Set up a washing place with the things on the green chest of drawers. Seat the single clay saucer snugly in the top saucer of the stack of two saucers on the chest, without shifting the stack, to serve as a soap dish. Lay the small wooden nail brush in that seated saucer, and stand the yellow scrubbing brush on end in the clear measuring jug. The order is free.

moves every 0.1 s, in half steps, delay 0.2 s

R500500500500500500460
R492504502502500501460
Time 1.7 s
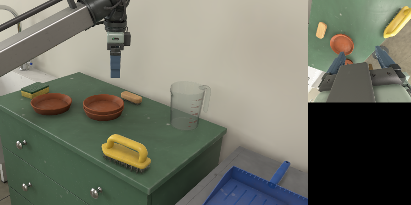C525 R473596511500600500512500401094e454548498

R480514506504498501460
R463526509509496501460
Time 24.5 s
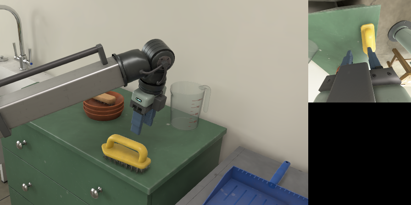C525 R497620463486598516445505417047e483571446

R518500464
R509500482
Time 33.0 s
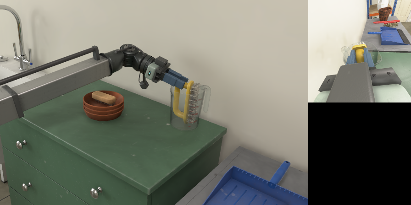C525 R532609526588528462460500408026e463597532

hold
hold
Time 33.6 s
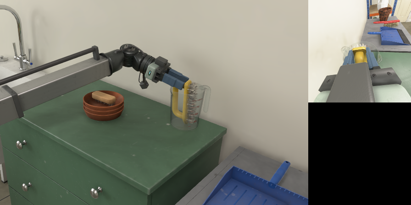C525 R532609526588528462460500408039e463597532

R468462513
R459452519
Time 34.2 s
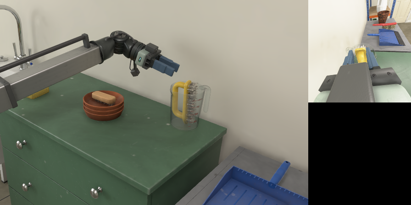C525 R522597531588528462460500408039e455588535

R473470511498500499540
R487482506498500499540
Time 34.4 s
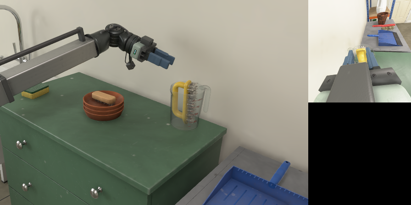C525 R517592533588528462460500408039e450583537

R494492501500500500540
R500498500500500500540
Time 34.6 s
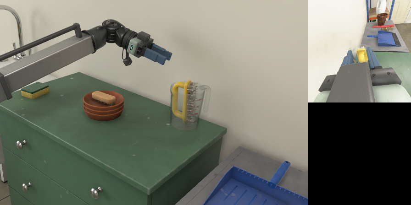C525 R516590533588528462460500408045e448580538

hold
hold
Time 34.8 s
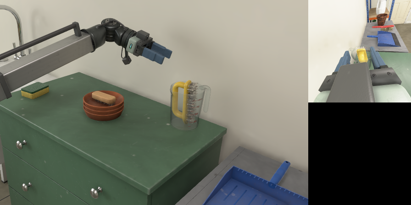C525 R515589534588528462460500408067e447579538

hold
hold
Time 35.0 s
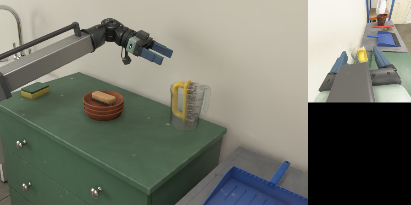C525 R515589534588527462460500408085e447579538

hold
hold
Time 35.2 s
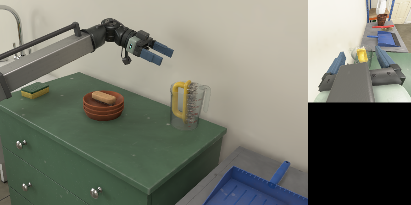C525 R515589534588527462460500408094e447579538

hold
hold
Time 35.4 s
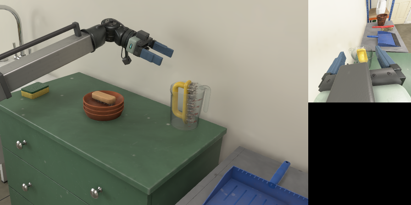C525 R515589534588527462460500408094e447579538

hold
hold
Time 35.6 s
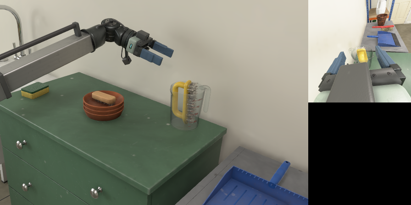C525 R515589534588527462460500408094e447579538

hold
hold
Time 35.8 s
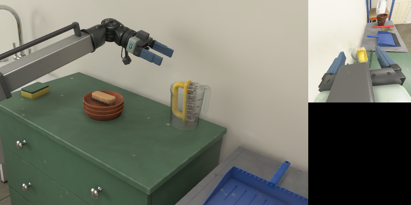C525 R515589534588527462460500408094e447579538

done
